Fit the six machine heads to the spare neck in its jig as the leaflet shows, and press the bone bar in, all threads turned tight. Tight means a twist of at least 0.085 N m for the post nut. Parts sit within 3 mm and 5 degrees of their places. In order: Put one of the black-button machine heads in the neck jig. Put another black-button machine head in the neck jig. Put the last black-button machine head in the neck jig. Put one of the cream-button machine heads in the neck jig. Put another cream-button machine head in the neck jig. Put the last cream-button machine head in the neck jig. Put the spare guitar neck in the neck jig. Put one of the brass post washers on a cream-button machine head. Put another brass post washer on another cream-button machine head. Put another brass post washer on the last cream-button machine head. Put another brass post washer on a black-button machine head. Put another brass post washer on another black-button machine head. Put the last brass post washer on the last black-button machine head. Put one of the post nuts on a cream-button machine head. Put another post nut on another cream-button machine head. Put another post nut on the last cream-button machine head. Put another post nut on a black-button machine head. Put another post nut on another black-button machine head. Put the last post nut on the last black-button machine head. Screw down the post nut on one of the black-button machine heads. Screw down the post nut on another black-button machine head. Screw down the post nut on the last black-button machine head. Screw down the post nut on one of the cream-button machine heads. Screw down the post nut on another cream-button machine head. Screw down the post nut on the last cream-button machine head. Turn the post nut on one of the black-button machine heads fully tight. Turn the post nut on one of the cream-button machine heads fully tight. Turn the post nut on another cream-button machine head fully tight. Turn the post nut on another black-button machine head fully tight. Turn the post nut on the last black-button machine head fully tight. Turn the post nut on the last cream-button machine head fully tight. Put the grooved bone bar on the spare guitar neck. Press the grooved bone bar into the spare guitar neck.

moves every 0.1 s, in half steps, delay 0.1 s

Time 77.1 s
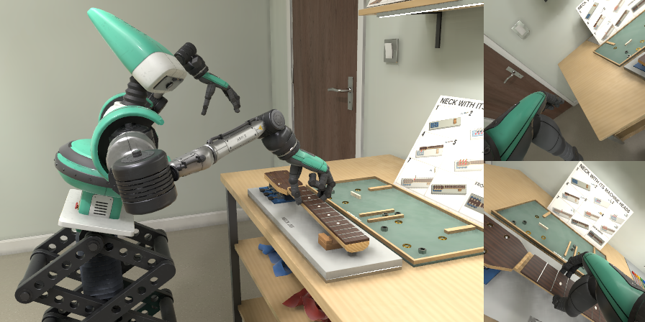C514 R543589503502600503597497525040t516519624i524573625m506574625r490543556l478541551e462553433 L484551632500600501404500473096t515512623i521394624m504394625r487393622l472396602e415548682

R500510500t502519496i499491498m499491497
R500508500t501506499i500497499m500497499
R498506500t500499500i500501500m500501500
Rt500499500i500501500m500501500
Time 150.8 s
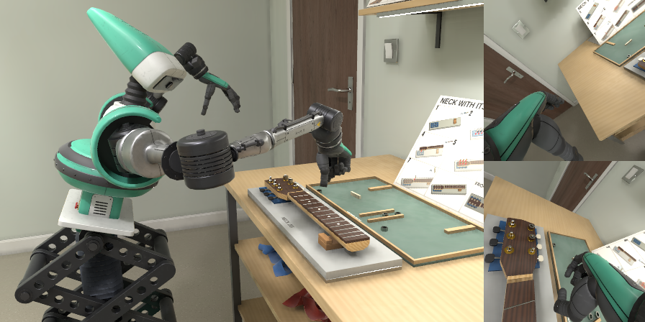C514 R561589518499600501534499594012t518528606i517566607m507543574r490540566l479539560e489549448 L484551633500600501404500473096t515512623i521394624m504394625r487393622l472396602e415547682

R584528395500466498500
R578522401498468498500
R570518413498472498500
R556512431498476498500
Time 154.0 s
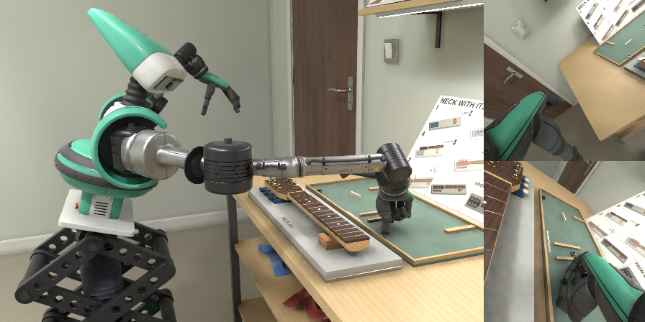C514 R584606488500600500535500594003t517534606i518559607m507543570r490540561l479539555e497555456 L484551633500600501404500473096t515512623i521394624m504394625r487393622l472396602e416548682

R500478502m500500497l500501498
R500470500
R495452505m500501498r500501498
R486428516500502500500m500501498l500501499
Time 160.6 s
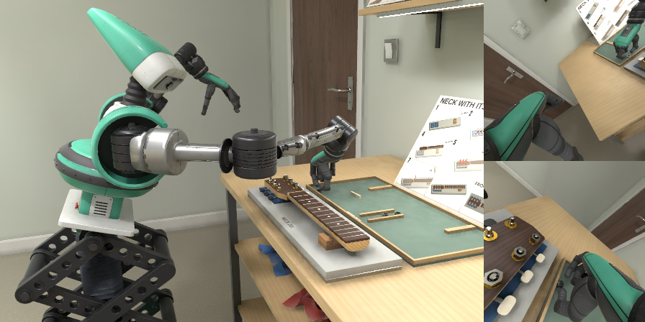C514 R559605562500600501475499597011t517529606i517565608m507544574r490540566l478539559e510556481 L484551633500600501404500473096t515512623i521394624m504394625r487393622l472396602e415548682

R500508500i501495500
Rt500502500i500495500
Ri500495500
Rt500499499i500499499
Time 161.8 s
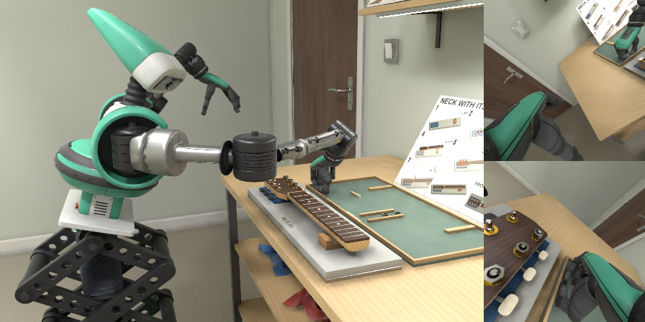C514 R559606562500600501475499597003t518533606i518559608m507544568r490540561l479540555e510556481 L484551633500600501404500473096t515512623i521394624m504394625r487393622l472396602e415548682

R500472500m500500497r500501498l500501498
R496456497500504500500
R487432490500512500500
R469422476498526500500m500501500r500501499
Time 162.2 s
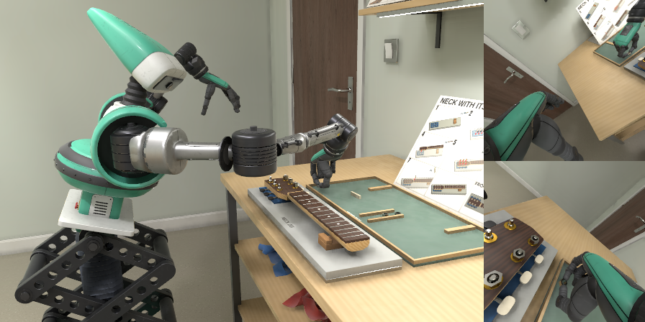C514 R559600562500600501476499597003t518533606i519559608m507544565r490541559l478541553e510553480 L484551633500600501404500473096t515512623i521394624m504394625r487393622l472396602e415548682

R449426460498544500500
R428448442500564500500e435466385
R412472428500580500500e411474370
R404492425502584502500
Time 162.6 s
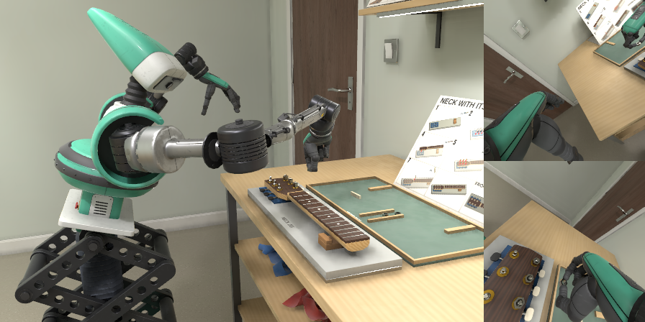C514 R550587555501600500504500600003t518534606i519559608m507545565r490541558l478541552e502547464 L484551633500600501404500473096t515512623i521394624m504394625r487393622l472396602e415548682

R407498433502578502500
R425502447502564502500
R447508462500548502500
R469516478498528502500
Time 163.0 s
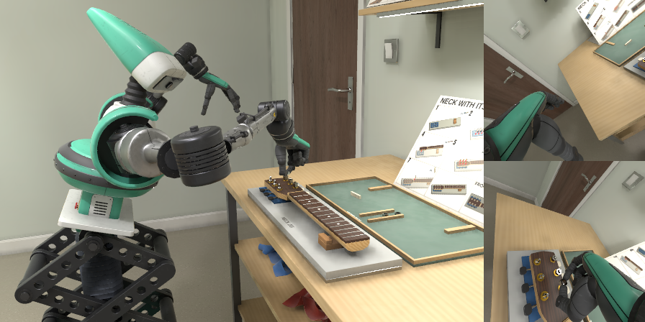C514 R533586541501600501554498584003t518534606i519559608m507545565r490541558l478541552e484547444 L484551632500600501404500473096t515512623i521394624m504394625r487393622l472396602e415548682

R485520490498512502500
R496518497
R500510500498500502500
hold
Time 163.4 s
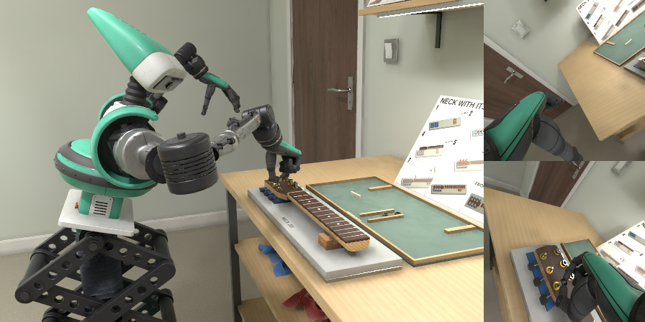C514 R529589538501600501565499576003t518534606i519559608m507545565r490541558l478541552e480548442 L484551633500600501404500473096t515512623i521394624m504394625r487393622l472396602e415548682

hold
hold
R498502500
R500504500
R500506500
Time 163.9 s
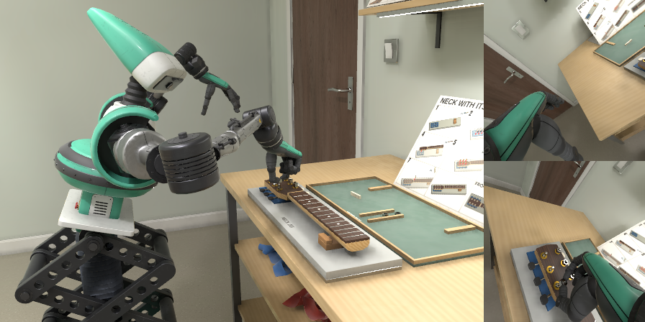C514 R528590538500600500565500576003t518534606i519559608m507545565r490541558l478541552e480548442 L484551632500600501404500473096t515512623i521394624m504394625r487393622l472396602e415548682

R500508500
R498508500
R500508500
R500508500
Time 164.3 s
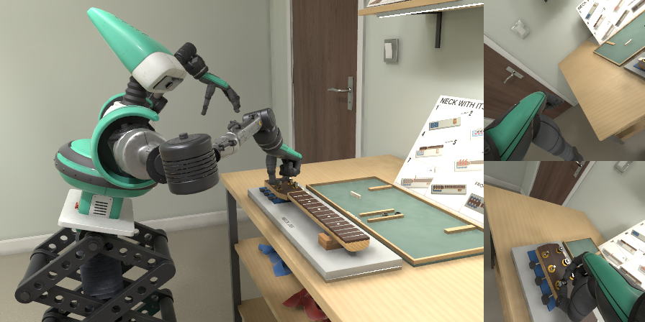C514 R528591538500600500565500576003t518534606i519559608m507545565r490541558l478541552e480549442 L484551632500600501404500473096t515512623i521394624m504394625r487393622l472396602e415548682

R500508500
R498508498t500501499i501495497r500501499
R500506498i501496498
R500506500t500501500i500499500r499500500
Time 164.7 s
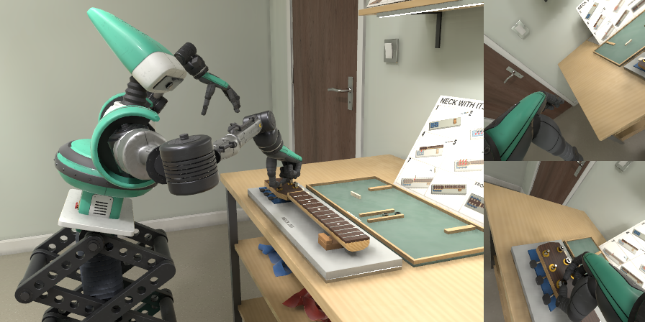C514 R528593538500600500565500576003t518533606i519558608m507545565r490542557l478541552e480549442 L484551633500600501404500473096t515512623i521394624m504394625r487393622l472396602e415548682

Rt500499500i500501500r500499501
Ri500501500
Rt500498500i500502500
Rt500497500i500503500
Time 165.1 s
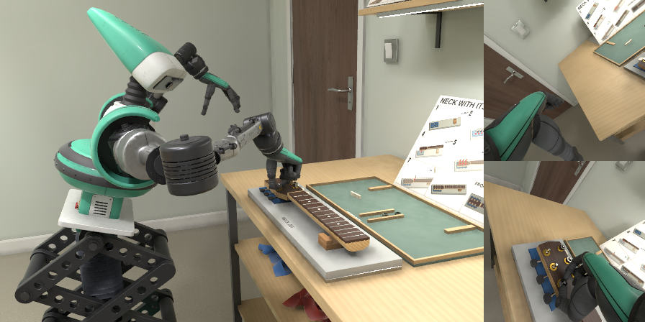C514 R529594538500600500565500576006t518532606i519560608m507545565r490541558l478541552e480549442 L484551632500600501404500473096t515512623i521394624m504394625r487393622l472396602e415548682

Rt500496500
Rt500498500i499503500m500500501l500500501
Rt499500500m500499505r500499503l501498502
Rt500501500m500499507r500498503l501498503
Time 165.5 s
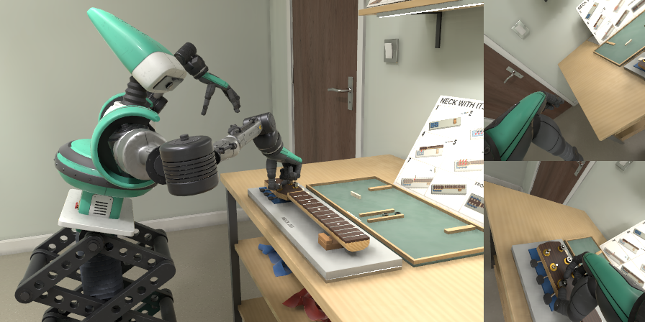C514 R529594538500600500565500576010t518529606i518563608m507545565r490541558l478541553e480549442 L484551633500600501404500473096t515512623i521394624m504394625r487393622l472396602e415548682

R500492500t500501500i500501499m499499507r500499506l501498503
R500478500i500500499l500501504
R504464498m500500502l500501503
R511458493500502500500m500500501r500500502l500500503
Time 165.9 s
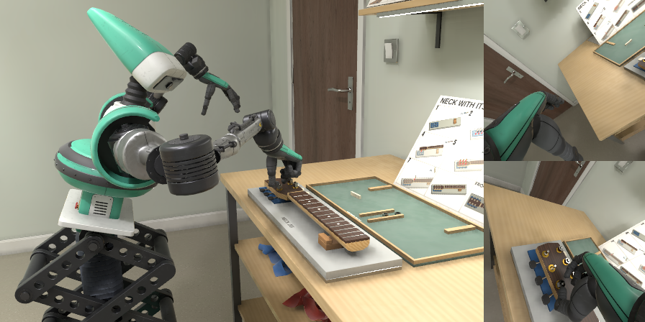C514 R529590538500600500565500576009t518530606i518564608m506543573r490540565l479539558e480549442 L484551633500600501404500473096t515512623i521394624m504394625r487393622l472396602e415548682

R534466484500506500500t500499500i500501500
R563484472500510500500m500500501r500500501
R590500459500514500500e509492505
R611508450500518500500
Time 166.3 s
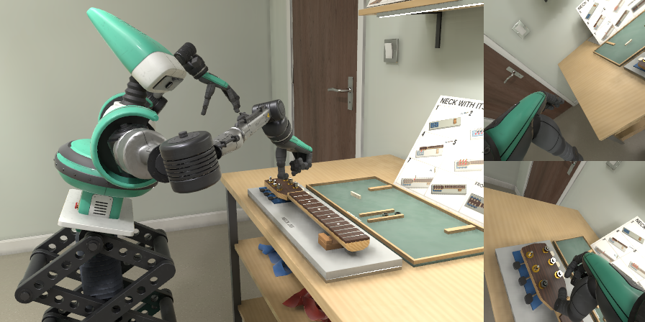C514 R537586534500600501568500573010t518529606i518565608m506543574r490540566l479539560e481548442 L484551633500600501404500473096t515512623i521394624m504394625r487393622l472396602e415548682

R624514444500520498500
R628522442500520498500
R627528440500522498500
R627530440500522498500
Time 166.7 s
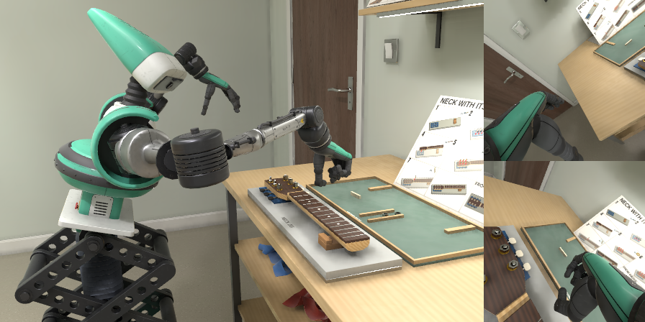C514 R565590521500600501579500562011t518529606i518565608m506543574r490540566l479539560e487547446 L484551632500600501404500473096t515512623i521394624m504394625r487393622l472396602e416548682

R622528444500520498500
R613524450500518498500e541498541
R590518459500514498500
R561510472500510498500
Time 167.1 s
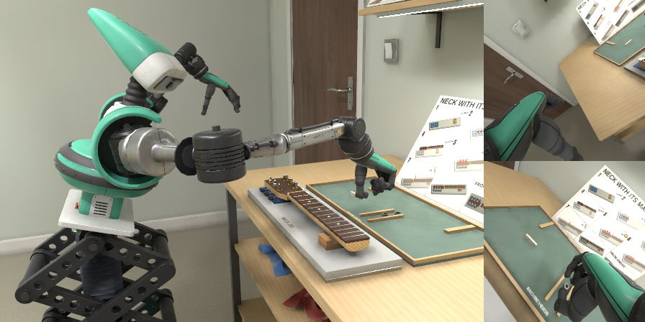C514 R587595511499600501586500552011t518529606i518565608m506543574r490540566l479539560e495547454 L484551632500600501404500473096t515512623i521394624m504394625r487393622l472396602e415548682

R532506486500506498500
R513502494
hold
hold
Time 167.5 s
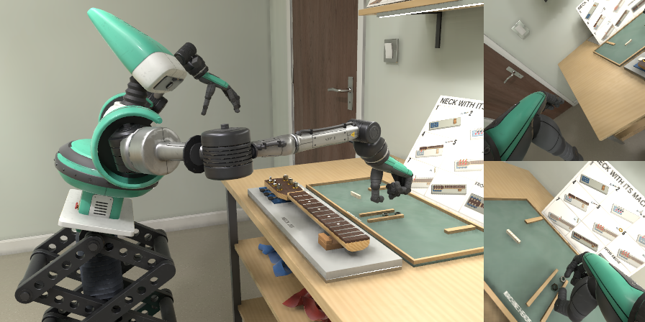C514 R591596509500600501587500549011t518529606i518565608m506543574r490540566l479539560e497548456 L484551632500600501404500473096t515512623i521394624m504394625r487393622l472396602e415548682

hold
R498504500
R498510502
R500524502
R500534502
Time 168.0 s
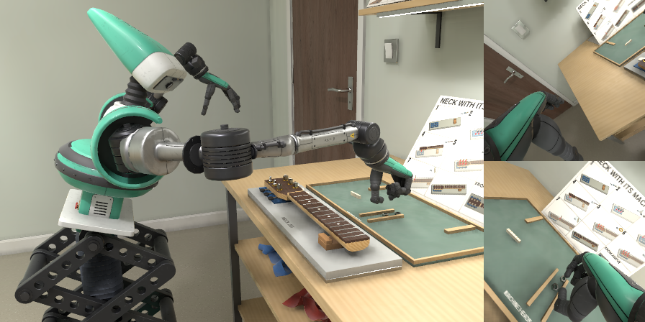C514 R591597509500600501587499549011t518529606i518565608m506543574r490540566l479539560e496548456 L484551633500600501404500473096t515512623i521394624m504394625r487393622l472396602e415548682

R500540500
R498536500t500503500i500497500
R498530500t500505500i500495500
R500518500i500495500
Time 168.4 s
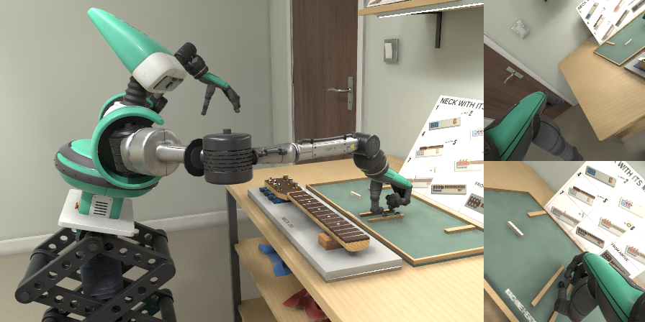C514 R591604509500600501587500549010t518529606i518565608m506543574r490540566l479539560e497551456 L484551633500600501404500473096t515512623i521394624m504394625r487393622l472396602e415548682

R500508500i501495500
Ri501495500
Rt499502500i500497500
Rt500500499i500499499
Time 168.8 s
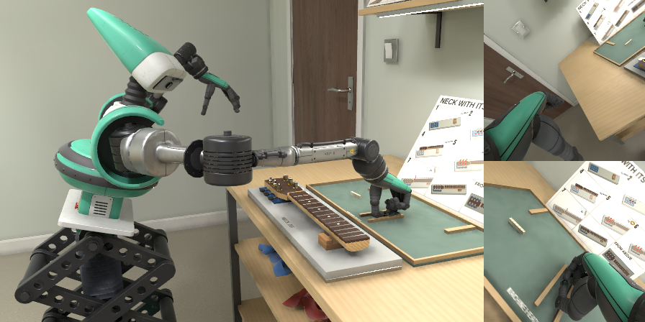C514 R591606509500600501587499549003t518533607i519558608m506543574r490540566l479539560e497551456 L484551633500600501404500473096t515512623i521394624m504394625r487393622l472396602e415548682

Rt500502498i500497498m500500497r500500497l500500498
Rl501500497
Rt500504499i501496499m500500497r500500497
Rt500503499m500500497r500500497l501501497
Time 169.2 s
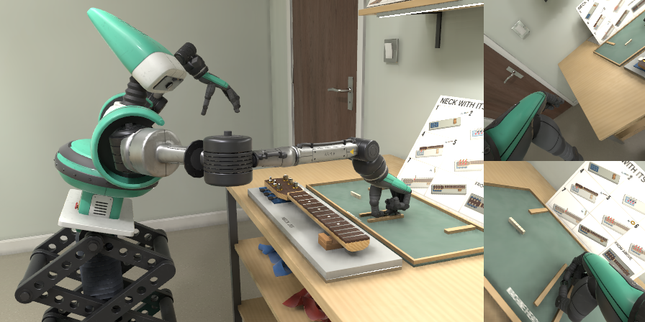C514 R591606509500600501587499549003t518533606i518559608m506543572r491540563l479539557e497551456 L484551633500600501404500473096t515512623i521394624m504394625r487393622l472396602e415548682

R500500498i501496498m500500497r500500497
R500496498m500500497r500500497l500500498
R500490500m500500497l500500498
R500482500t499501499i500497498m500500497r499501498l500501498
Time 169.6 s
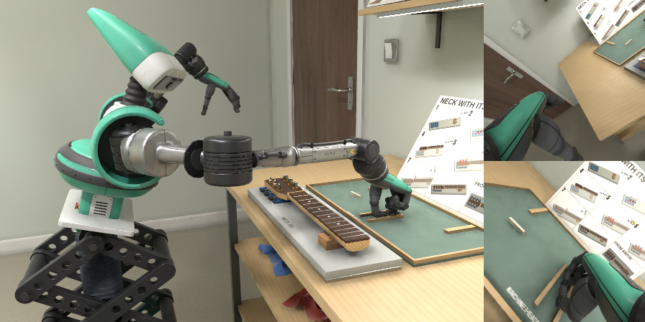C514 R591606509500600501587500549003t518533606i519558608m506543568r491540560l479539555e497551456 L484551633500600501404500473096t515512623i521394624m504394625r487393622l472396602e415548682

R500472500i500497499m500501499r499502500l500501499
R496460500l500501501
R485436508500498500500t500501500m500500501l500500501e491474493
R468416518500496500500m500500501
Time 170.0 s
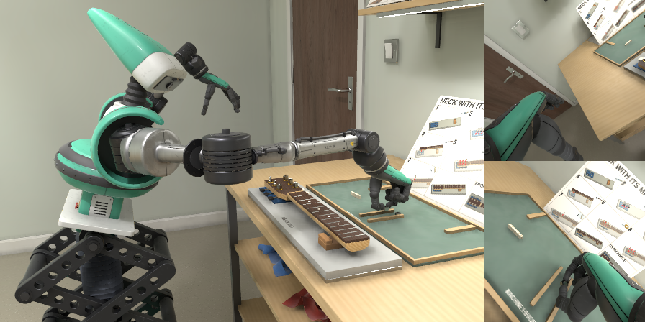C514 R590600509500600501587499549003t518534606i518559608m506544566r490541560l479541554e497550456 L484551632500600501404500473096t515512623i521394624m504394625r487393622l472396602e415548682

R440422536500492500500
R413444549498486500500
R395472560498484500500t500503498i501496498m500500501
R383488567500482502500
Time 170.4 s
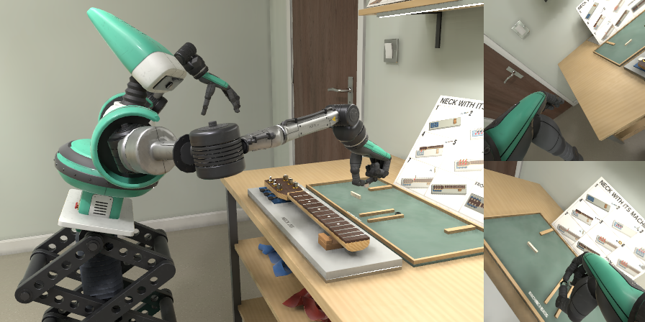C514 R575586518501600500583499556003t518533607i518558608m506544567r490541560l478540554e491546450 L484551633500600501404500473096t515512623i521394624m504394625r487393622l472396602e415548682

R378500572500482502500t500504498m500500499r500500499
R376502572500480502500i500495498r500501499l500500499e477498479
R376502570500480502500m500500498r500501498e484494488
R376500570500480502500m500500498l500501498e491496493
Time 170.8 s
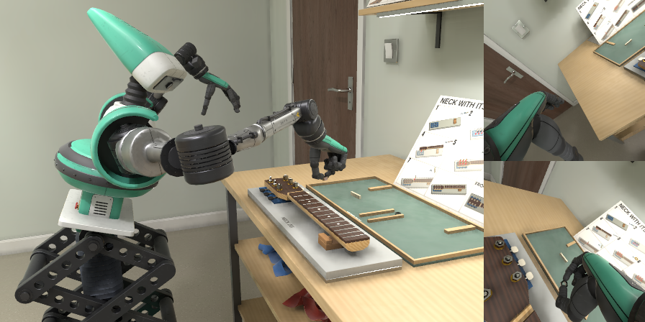C514 R554586531501600500576499565003t518533607i518558608m506544566r490542559l478540554e487546447 L484551633500600501404500473096t515512623i521394624m504394625r487393622l472396602e415548682

R381500567500482502500i501495497e498496498
R391502564500484502500e507492507
R414504551500486502500
R440508536500490502500
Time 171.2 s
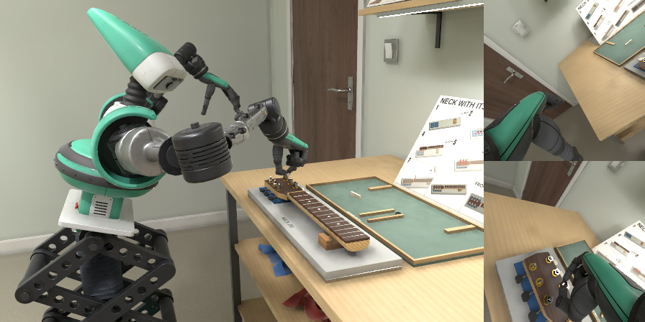C514 R531586544501600500568499574003t518533607i518558608m507544565r490542558l478541552e486545446 L484551632500600501404500473096t515512623i521394624m504394625r487393622l472396602e416548682

R468514518
R487520508t500503499i500496498
R496516500500498502500t500502499m500500501r500500501l501499501
Rt500503498m500500502l501499502
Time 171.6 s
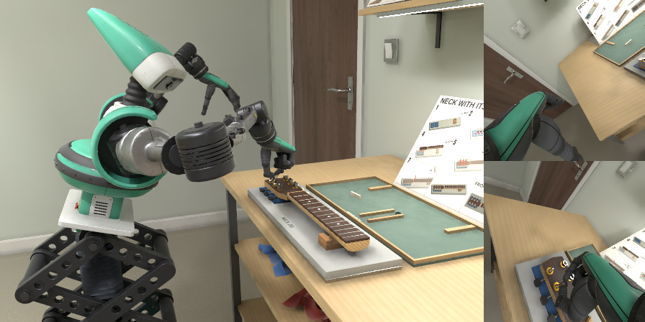C514 R526589548501600500565500576003t518533607i518558608m507544565r490542558l478541552e487545447 L484551632500600501404500473096t515512623i521394624m504394625r487393622l472396602e416548682

R500500500i500497498m500500503r500499502
hold
hold
R500500502503500510500
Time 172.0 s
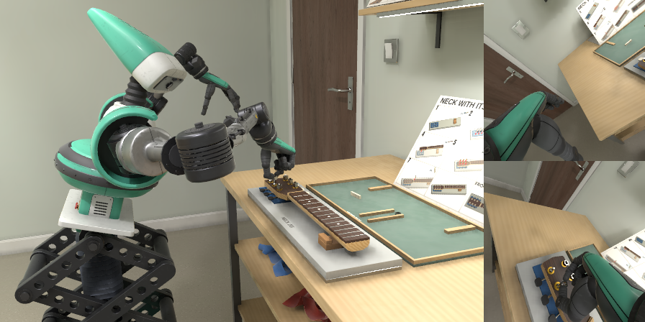C514 R526589548500600500565500576003t518533607i518558608m507544567r490541560l479540554e487545447 L484551633500600501404500473096t515512623i521394624m504394625r487393622l472396602e415548682

R502500502504500518500
R504500501505500524500
R502502500503500522500
R500504500502500514500
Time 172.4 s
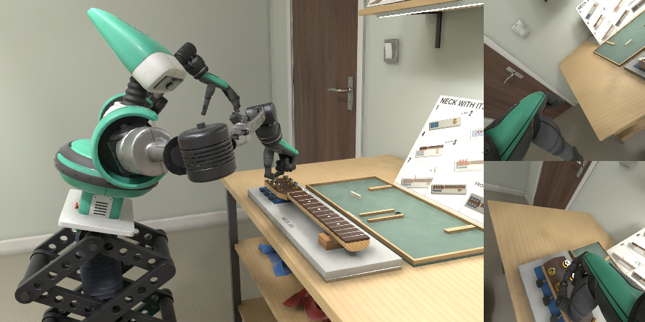C514 R525589548488599503564506576003t518533607i518558608m507544568r490541560l479540554e488545448 L484551633500600501404500473096t515512623i521394624m504394625r487393622l472396602e415548682

R500508500501500506500
R500510500
R500510500
R500508500
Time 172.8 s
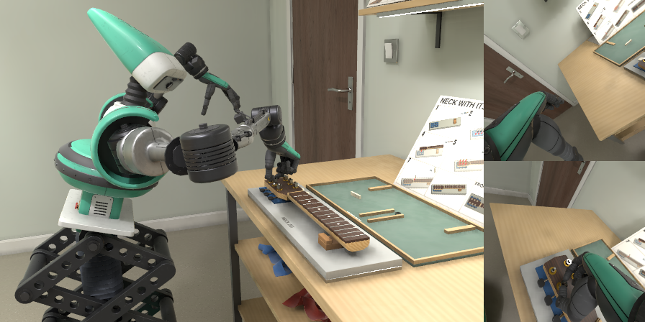C514 R525591548484599503564508576003t518533607i518558608m507544568r490541560l479540554e489546449 L484551633500600501404500473096t515512623i521394624m504394625r487393622l472396602e415548682

R500506500
R500506498
R500506498t500502499i500497499
R500506500t500501500i500499500
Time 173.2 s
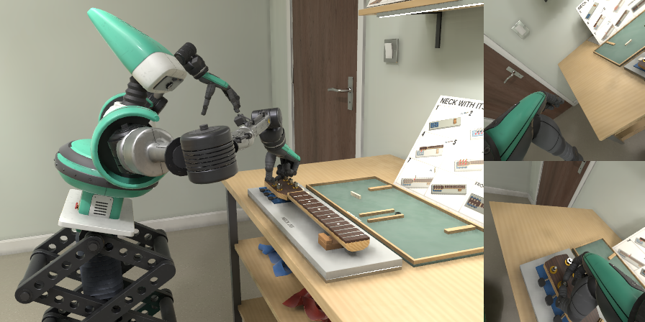C514 R525593548484599503564508576003t518533607i518558608m507544568r490541560l479540554e489546448 L484551633500600501404500473096t515512623i521394624m504394625r487393622l472396602e415548682

R500504500t500499500i500501500
Rt500498500i500502500
R500504500t500497500i500503500
Rt500497501i500503500
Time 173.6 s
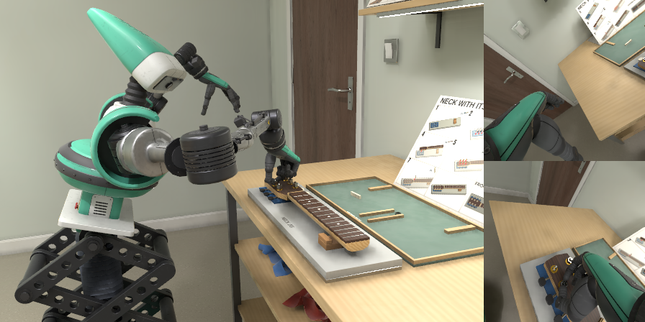C514 R525593548484599503564508576005t518532606i518559608m507544568r490541560l479540554e489547448 L484551632500600501404500473096t515512623i521394624m504394625r487393622l472396602e415548682

Rt500496500i499504500
hold
Rt500500499m500500503r500500502l500500502
Rt500502500m500500505r500498503l500500503
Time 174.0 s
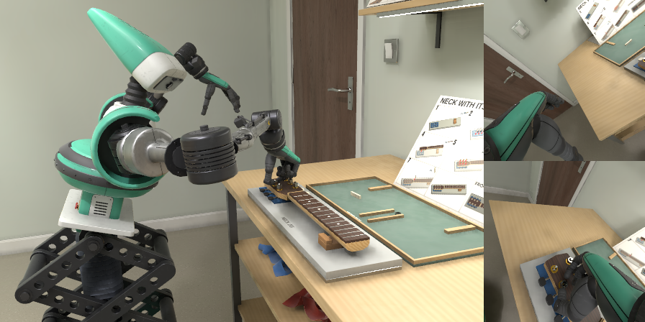C514 R525593548484599503564508576011t518528606i518564608m507544568r490541560l479540554e489547448 L484551633500600501404500473096t515512623i521394624m504394625r487393622l472396602e415548682

R500490500m500500505r500498503
R500476500r500499503
R506464497500502500500m500500502l500500502
R513462492500506500500r500500502
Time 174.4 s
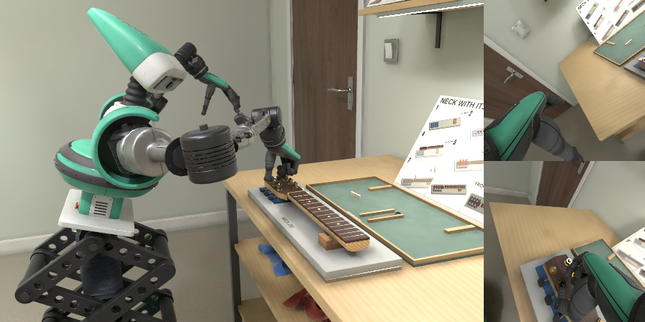C514 R526591548484599503564508576009t518530607i518564608m507544573r490539564l478540557e489546448 L484551633500600501404500473096t515512623i521394624m504394625r487393622l472396602e415548682

R536470481500514498500t500498500i500502500r500501502e496486499
R562484466500524496500l500499501
R589496453499534494500
R608506442497540492500l501499501
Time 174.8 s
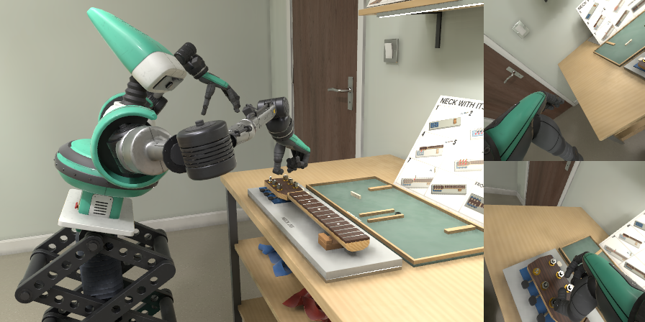C514 R534586543486599505573507568011t518528607i518566608m507544574r490540566l478540559e488544448 L484551633500600501404500473096t515512623i521394624m504394625r487393622l472396602e415548682

R619510439495544493500
R623514436495546493500
R621518436495548493500e518496518
R621524436495548491500e523494523
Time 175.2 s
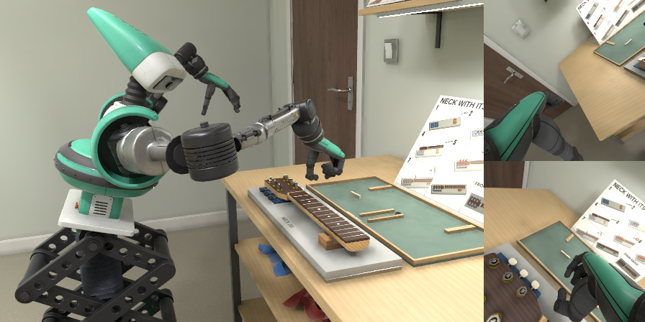C514 R561589529492599506592505539012t518528607i518566608m507544574r490540566l479539560e490545450 L484551633500600501404500473096t515512623i521394624m504394625r487393622l472396602e415548682

R623524436493546491500
R623526436493546493500
R620522441493544493500
R608520446493542493500
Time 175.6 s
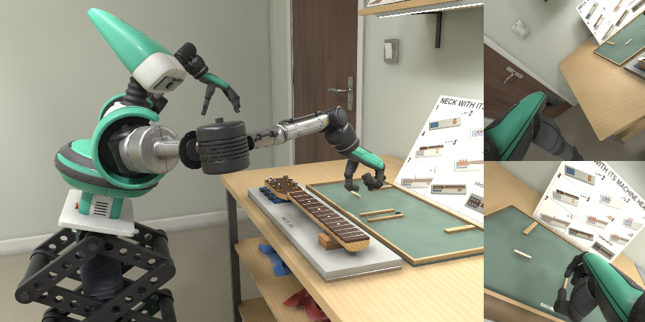C514 R585593516497600504600503508012t518528607i518566608m507544574r490540566l479539560e497545457 L484551633500600501404500473096t515512623i521394624m504394625r487393622l472396602e416548682

R585514457493534495500
R559508470496524497500
R532504484498512496500e513496521
hold
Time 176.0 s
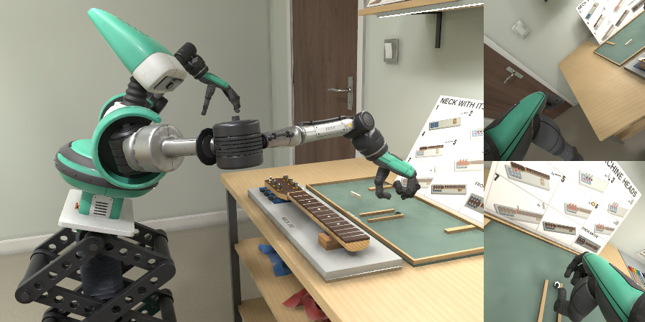C514 R598596509499600501600501491012t518528607i518566608m507544574r490540566l479539560e502545465 L484551633500600501404500473096t515512623i521394624m504394625r487393622l472396602e416548682

R504498500
R500500500
hold
hold
R500504498
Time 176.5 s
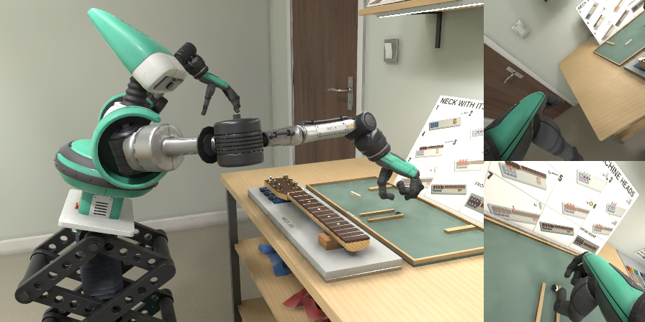C514 R599596509500600501600500491012t518528607i518566608m507544574r490540566l479539560e502545465 L484551633500600501404500473096t515512623i521394624m504394625r487393622l472396602e416548682

R500512498
R500524498
R500534500
R500540500
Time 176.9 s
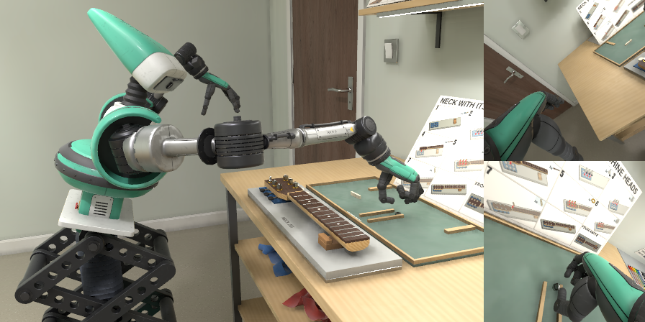C514 R599599509500600501600500491012t518528607i518566608m507544574r490540566l479539560e503546465 L484551633500600501404500473096t515512623i521394624m504394625r487393622l472396602e416548682

R500540500t499503500i500496500
R500530500t500505500i501494500
R500518500
Rt500503500i501494500
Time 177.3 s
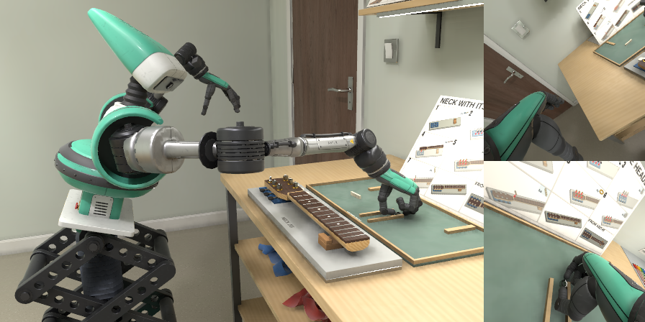C514 R599606509500600501600500491006t518532607i518561608m507544574r490540566l479539560e503549465 L484551632500600501404500473096t515512623i521394624m504394625r487393622l472396602e416548682

Ri500495500
Rt500498499i500499499
R498504498t500501498i500498498m500500498r500500498l500500499
Rt501502498m500500497r500500497l500500497
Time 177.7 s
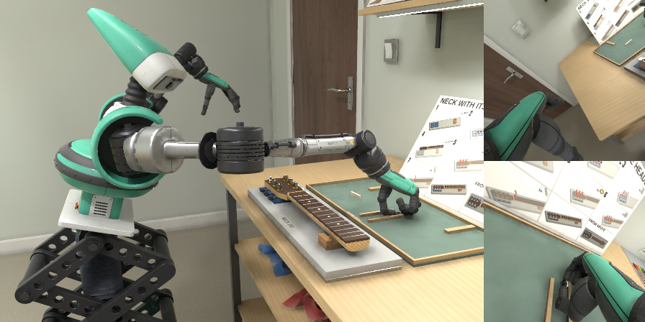C514 R599606509500600501600500491005t517531606i518559608m507544574r490540566l479539560e503549465 L484551633500600501404500473096t515512623i521394624m504394625r487393622l472396602e416548682

Rt501504498i501497499m500500497
Rt500503499m500500497r500500497l501500497
R500500500i501496499m500500497r500500497
R500496500i500496499m500500497l501501498
